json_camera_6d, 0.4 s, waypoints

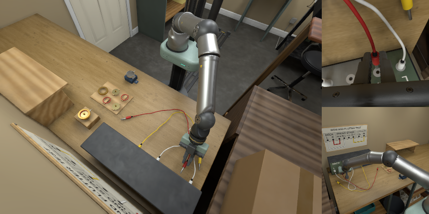R 116 248 657, -25 88 40, 83 41 -38, 12. Base. Camera 742, 6 -51 -86
{"arm": {"position": [0.116, 0.248, 0.657], "rotation": [0.497, -0.235, 0.835, 0.831, 0.406, -0.381], "gripper": 0.012}, "base": [0.000, 0.000, 0.000]}

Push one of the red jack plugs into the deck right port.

{"arm": {"position": [0.106, 0.261, 0.648], "rotation": [0.497, -0.235, 0.835, 0.831, 0.406, -0.380], "gripper": 0.000}, "base": [0.000, 0.000, 0.000]}
